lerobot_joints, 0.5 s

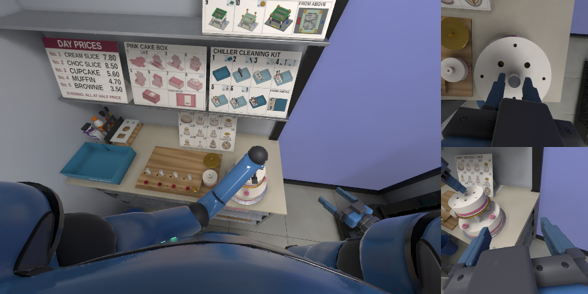R joints 78 -1 107 70 -111 -80, 331 -464 291, 81 42 -41, 46 -89 0, 94. L joints -45 21 94 -11 -99 31, 481 -132 253, 32 -6 -94, -20 -98 0, 34. Torso joints 845. Base. Camera 102 5 940, 58 4 -82, 7 -100 0
{"right_j1.pos": 78.5, "right_j2.pos": -0.5, "right_j3.pos": 107.3, "right_j4.pos": 70.2, "right_j5.pos": -110.6, "right_j6.pos": -80.5, "right_grip.pos": 100, "left_j1.pos": -45.4, "left_j2.pos": 21.0, "left_j3.pos": 94.0, "left_j4.pos": -10.8, "left_j5.pos": -98.7, "left_j6.pos": 31.0, "left_grip.pos": 36, "t1.pos": 845.0, "forward.pos": 0.0, "left.pos": 0.0, "turn_left.pos": 0.0}

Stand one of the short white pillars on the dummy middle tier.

{"right_j1.pos": 78.5, "right_j2.pos": -0.7, "right_j3.pos": 107.5, "right_j4.pos": 70.2, "right_j5.pos": -110.6, "right_j6.pos": -80.4, "right_grip.pos": 100, "left_j1.pos": -38.7, "left_j2.pos": 14.9, "left_j3.pos": 107.8, "left_j4.pos": -9.3, "left_j5.pos": -105.3, "left_j6.pos": 24.5, "left_grip.pos": 34, "t1.pos": 845.0, "forward.pos": 0.2, "left.pos": 0.0, "turn_left.pos": 0.0}
